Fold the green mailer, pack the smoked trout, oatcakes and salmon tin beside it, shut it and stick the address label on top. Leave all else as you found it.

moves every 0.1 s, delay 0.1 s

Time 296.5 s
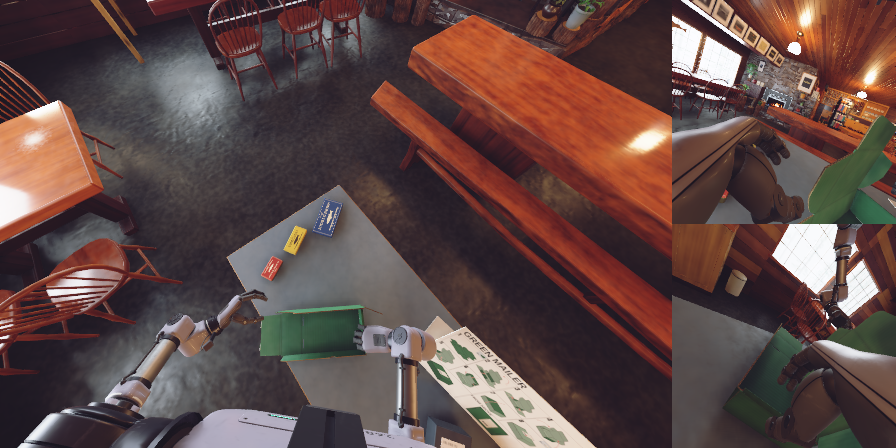C568 R534721227493600505400493496046t515516625i523577625m505577625r487577621l466577609e539642160 L438711253589546499487522403050t515486624i523421625m505420626r486420622l465421609e392629187 E508568

R524455513496509498500t500497500l499504500
R521458519494509497500l499503500
R519460529494507496500
R517463535494504497500
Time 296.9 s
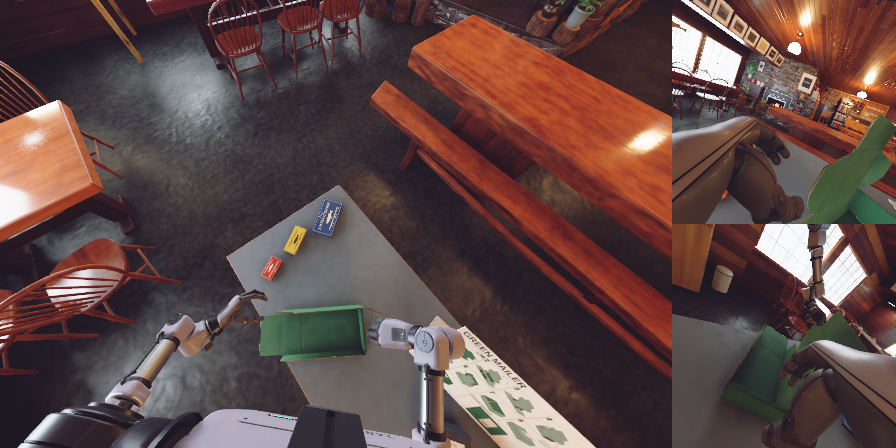C569 R545702232497600501400497509060t515509624i524584625m505584625r486584621l464583609e550642157 L438711253589546499487522403050t515486624i523421625m505420626r486420622l465421609e392629187 E508568

R511475526l500501500
R505489512
hold
hold
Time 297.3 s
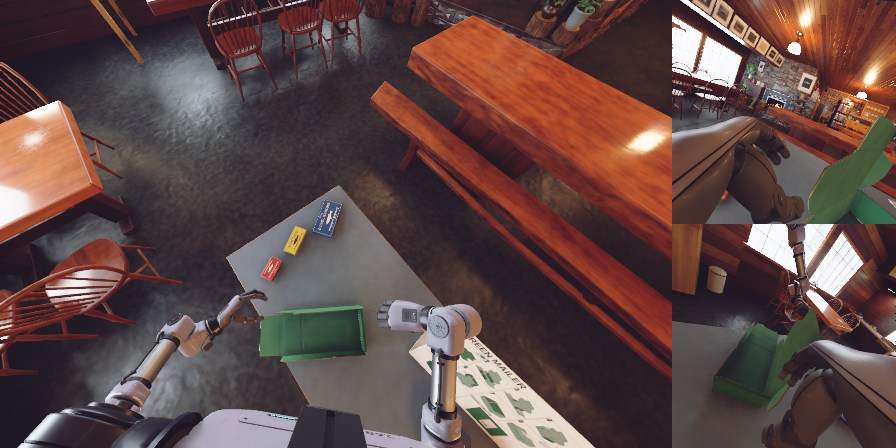C568 R550691242500600496401500512060t515509624i524584625m505584625r486584621l464585609e556647167 L439711253589546499487522403050t515486624i523421625m505420626r486420622l465421609e392630187 E508568

R500501500500500499500
B497500501
B490499503
L500500499 B480497506
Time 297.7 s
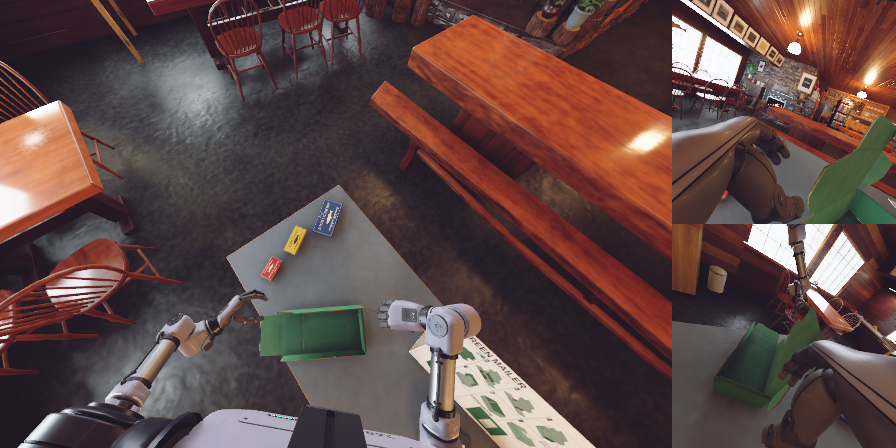C568 R550691242500600496401501512060t515509624i524584625m505584625r486584621l464585609e555647168 L438711253589546499487522403050t515486624i523421625m505420626r486420622l465421609e392630187 E508568

B470495509
B461494511
B454493513
B448492515
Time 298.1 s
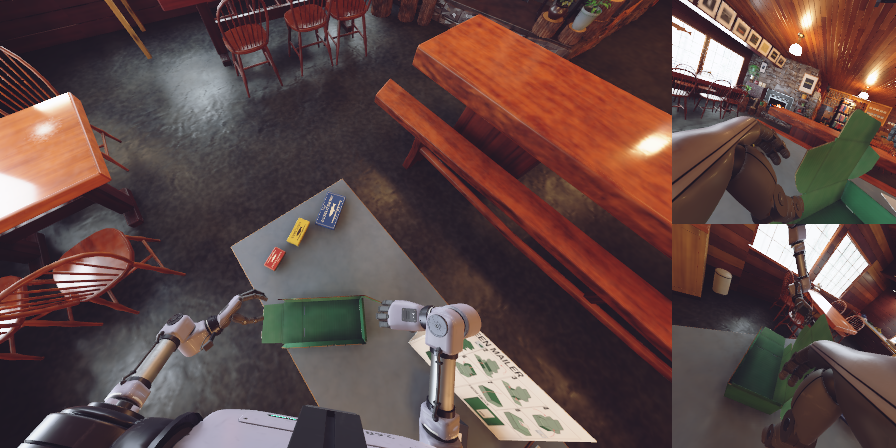C568 R550691242500600496401501512060t515509624i524584625m505584625r486584621l464585609e555647168 L438711253589546499487522403050t515486624i523421625m505420626r486420622l465421609e392630187 E508568

B441490518
B437490519
B434490520
B433489520
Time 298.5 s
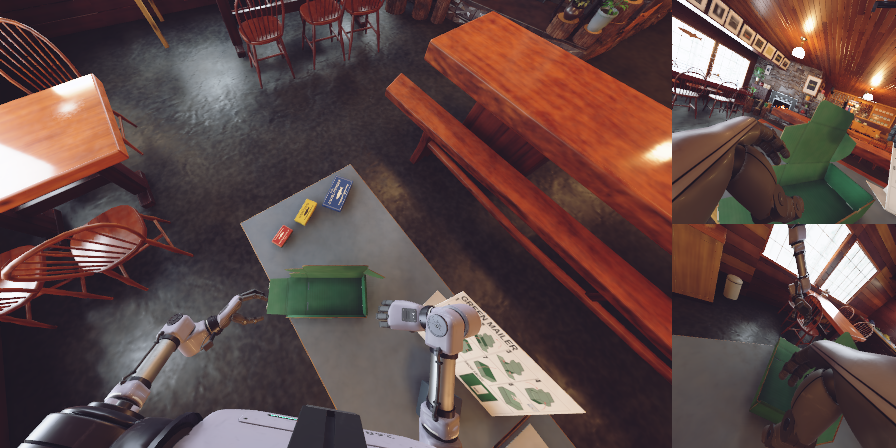C568 R550691242500600495401501512060t515509624i524584625m505584625r486584621l464585609e555647168 L438711253589546499487522403050t515486624i523421625m505420626r486420622l465421609e392629187 E508568

B434489519
B435489519
B436490519
B439491518
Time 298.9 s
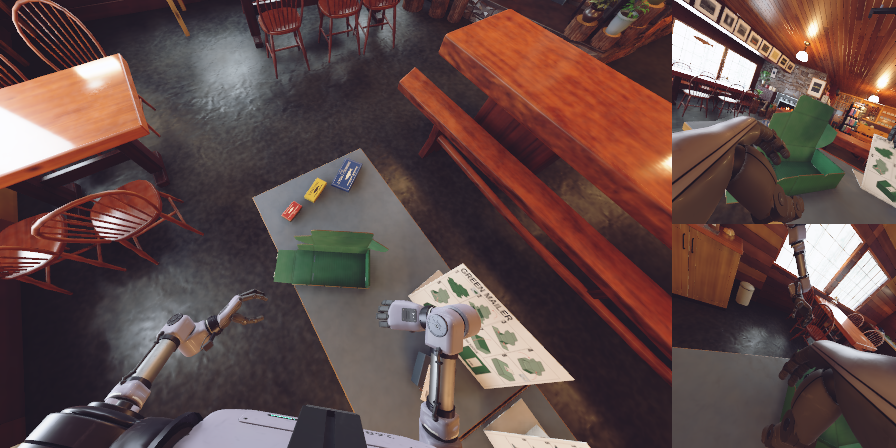C568 R550691242500600496401501512060t515509624i524584625m505584625r486584621l464585609e555647168 L438711253589546499487522403050t515486624i523421625m505420626r486420622l465421609e392629187 E508568

B446492516
B453492515
B461494512
B469495509
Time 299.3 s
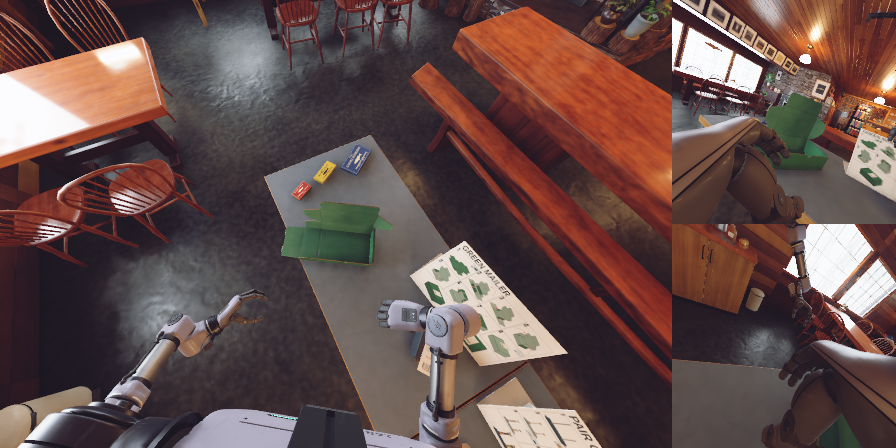C569 R550691242500600496401501512060t515509624i524584625m505584625r486584621l464585609e555647166 L438711253589546499487522403050t515486624i523421625m505420626r486420622l465421609e392629184 E508568

B477497507
B487498504
hold
hold
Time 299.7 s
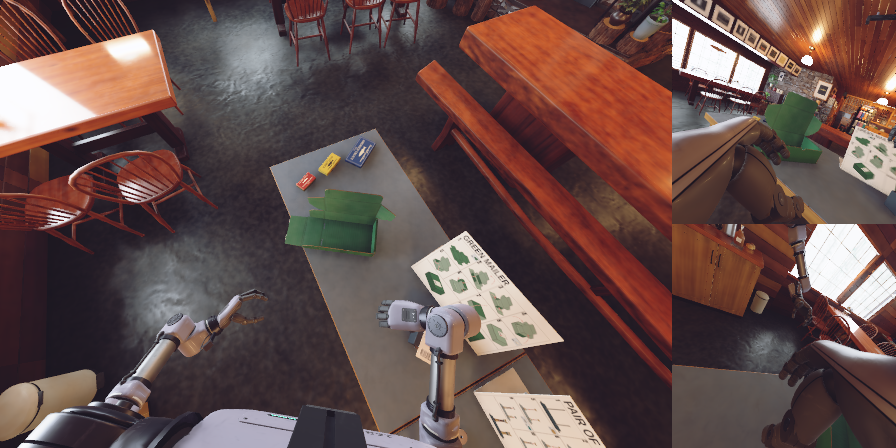C569 R550691242500600496401501512060t515509624i524584625m505584625r486584621l464585609e555647168 L438711253589546499488522403050t515486624i523421625m505420626r486420622l465421609e392629187 E508568

hold
hold
hold
hold
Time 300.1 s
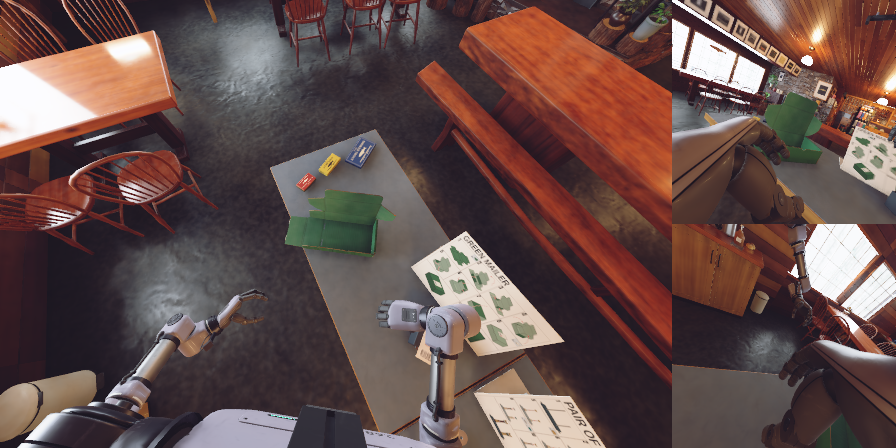C568 R550691242500600496401501512060t515509624i524584625m505584625r486584621l464585609e555647168 L438711253589546499487522403050t515486624i523421625m505420626r486420622l465421609e392629187 E508568

hold
R500503500e500503500 L500503500e500503500
R500509500e500509500 L500509500e500509500
R500514500e500514500 L500514500e500514500
R500518500e500518500 L500518500e500518500
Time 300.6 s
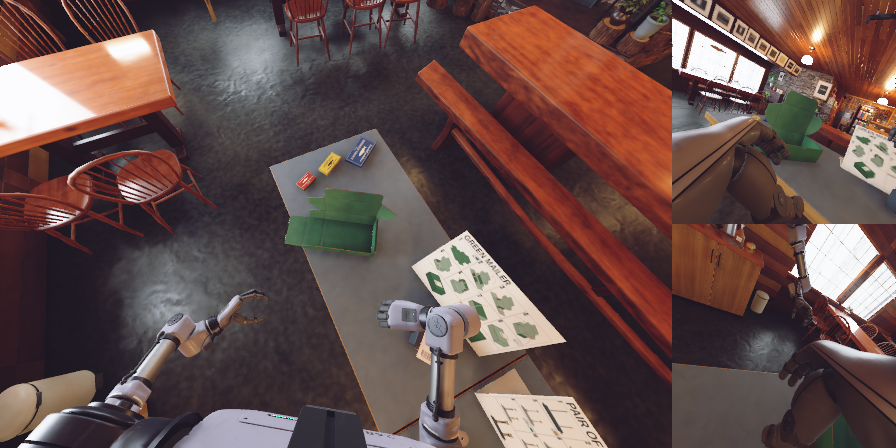C568 R550691242500600496401501512060t515509624i524584625m505584625r486584621l464585609e555646168 L438711253589546499487522403050t515486624i523421625m505420626r486420622l465421609e392629187 E508568

R500522500e500520500 L500522500e501521501
R500526500e499521500 L500526500e504524502
R500523500e499520500 L500523500e502522501
R500520500e500520500 L500520501e500520500
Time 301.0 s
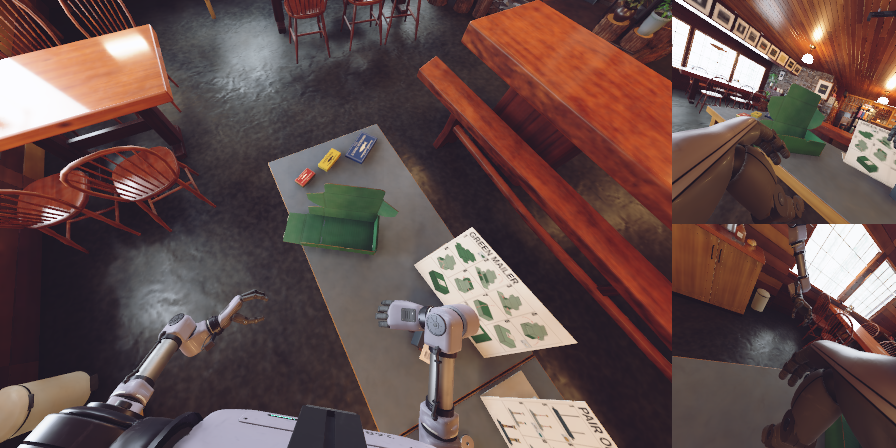C568 R550693242500600495401501512060t515509624i524584625m505584625r486584621l464585609e555646168 L438713253589546499488522403050t515486624i523421625m505420626r486420622l465421609e393629188 E508568

R500519500e500520500 L500519500e499519500
R500521500e500521500 L500521500e500521500
R500520500e500520500 L500521500e500520500
R500519500e500520500 L500519500e499520500
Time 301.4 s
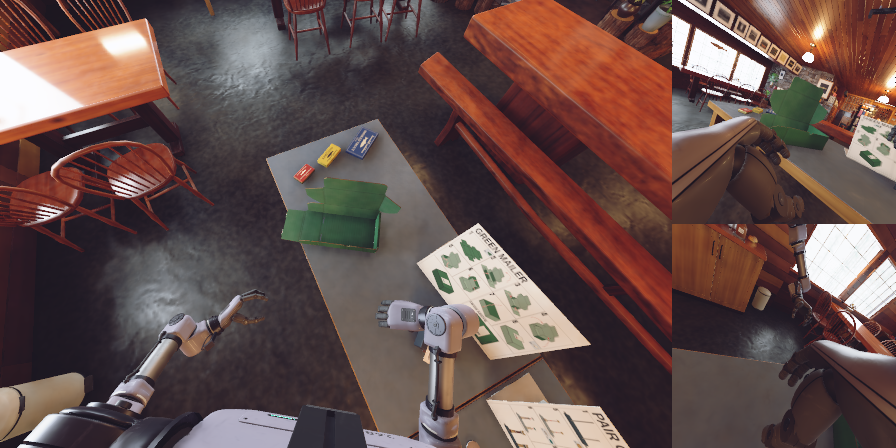C568 R550693242500600496401501512060t515509624i524584625m505584625r486584621l464585609e555646168 L438713253589546499487522403050t515486624i523421625m505420626r486420622l465421609e393630188 E508568

R500520500e500520500 L500520500e500520500
R500520500e500520500 L500520500e499520500
R500520500e500520500 L500519500e500520500
R500521500e500520500 L500521500e500521500
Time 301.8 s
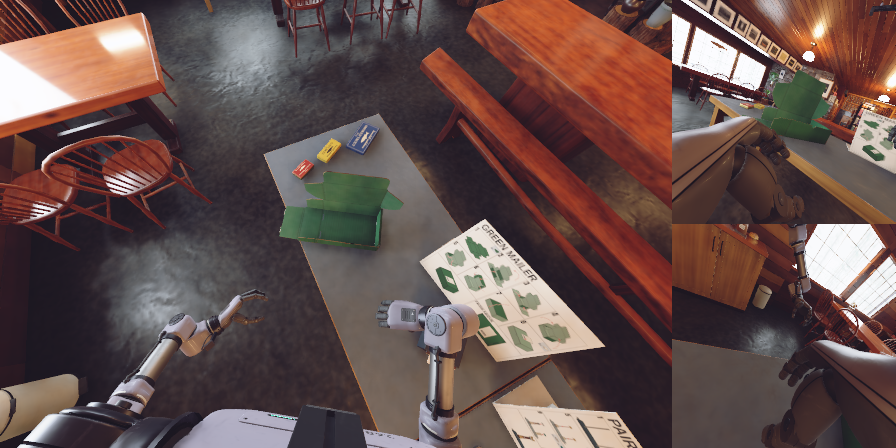C568 R550693242500600496401501512060t515509624i524584625m505584625r486584621l464585609e555646168 L439713253589546499487522403050t515486624i523421625m505420626r486420622l465421609e393630188 E508568

R500520500e500520500 L500521500e500521500
R500520500e500520500 L500520500e500520500
R500519500e500520500 L500519500e499519500
R500520500e500520500 L500520500e500520500
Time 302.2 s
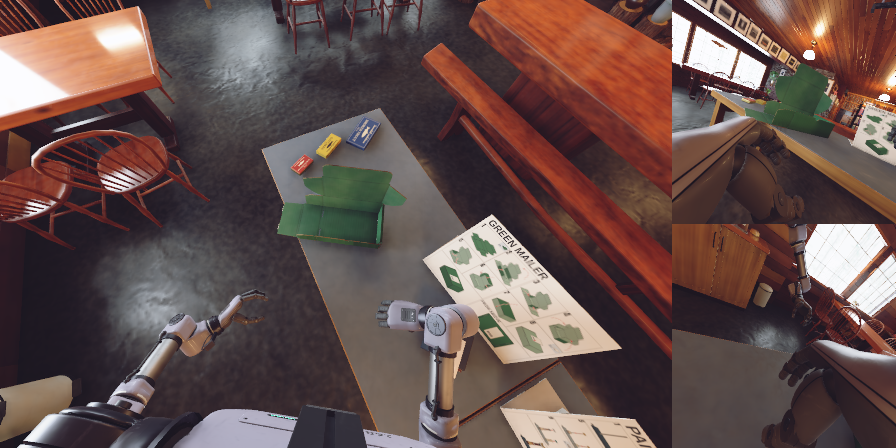C568 R550693242500600496401501512060t515509624i524584625m505584625r486584621l464585609e555646168 L438713253589546499487522403050t515486624i523421625m505420626r486420622l465421609e393630188 E508568

R500520500e500520500 L500520500e500520500
R500520500e500520500 L500520500e500520500
R500519500e500520500 L500519500e499519500
R500518500e500520500 L500518500e498519499
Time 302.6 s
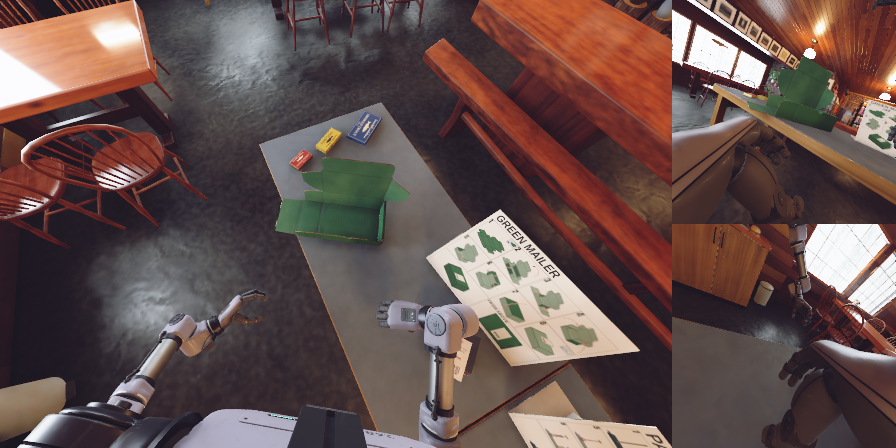C568 R550693242500600496401501512060t515509624i524584625m505584625r486584621l464585609e555646168 L438713253589546499487522403050t515486624i523421625m505420626r486420622l465421609e393630188 E508568

R500515500e501521500 L500515500e496516498
R500510500e501516500 L500510500e496511498
hold
L500501500
